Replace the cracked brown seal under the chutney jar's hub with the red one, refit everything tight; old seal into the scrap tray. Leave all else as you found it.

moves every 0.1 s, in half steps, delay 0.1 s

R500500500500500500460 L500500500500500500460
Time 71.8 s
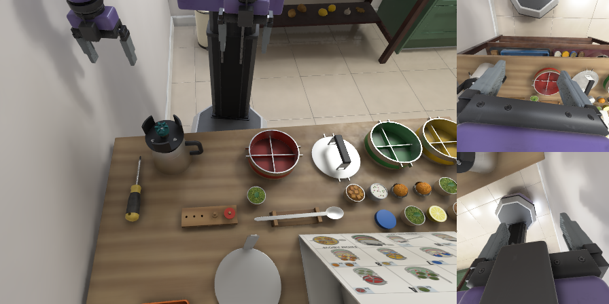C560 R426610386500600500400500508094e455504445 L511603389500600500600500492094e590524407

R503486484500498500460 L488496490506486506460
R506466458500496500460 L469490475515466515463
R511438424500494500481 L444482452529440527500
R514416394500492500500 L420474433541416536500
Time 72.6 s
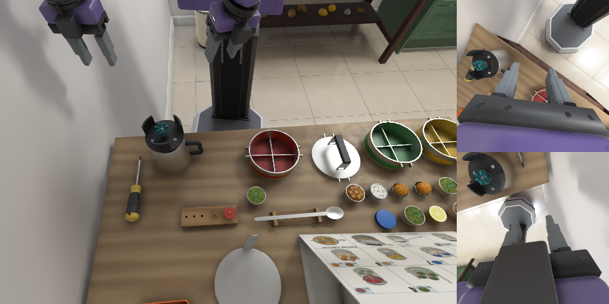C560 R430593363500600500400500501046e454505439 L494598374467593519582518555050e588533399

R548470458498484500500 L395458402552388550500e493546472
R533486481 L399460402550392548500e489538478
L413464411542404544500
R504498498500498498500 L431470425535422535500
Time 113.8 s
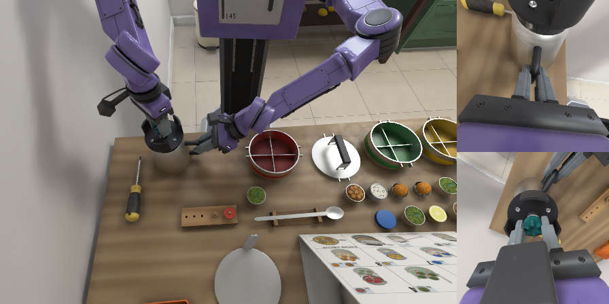C560 R458630344500600500579500438031e437539417 L478655345423564496494500600014e589589385

R500498500498358500500
R500498500498358500500
R500498502498366500500
R500498500500402500500
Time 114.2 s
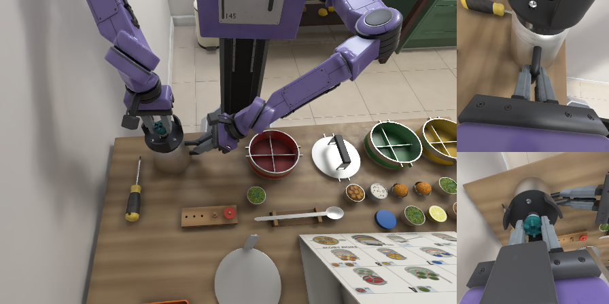C560 R458630344500600500599500512031e427545416 L478655345423564496494500600014e589589385

hold
hold
hold
hold
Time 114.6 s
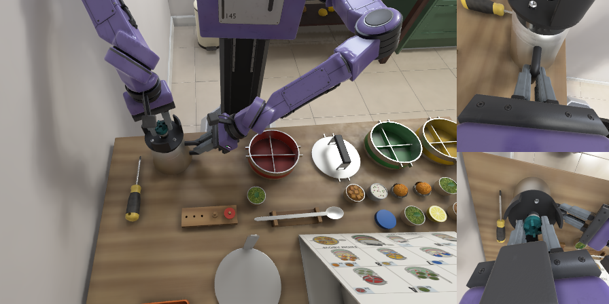C560 R458630344501600500590499543031e422548416 L478655345423564496494500600014e589589385

hold
R500480502500506500500
R498462502500516500500
R496460502500540500500
R494472502500564500500
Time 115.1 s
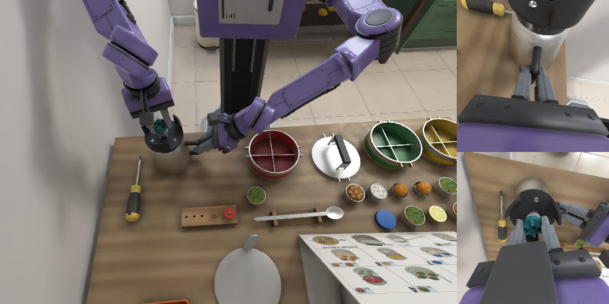C560 R458626344501600500592499539031e423547416 L478655345423564496494500600014e589589385

R492486504500594500500
R490492504500618500500
R488494506500634500500
R486492505502640500500
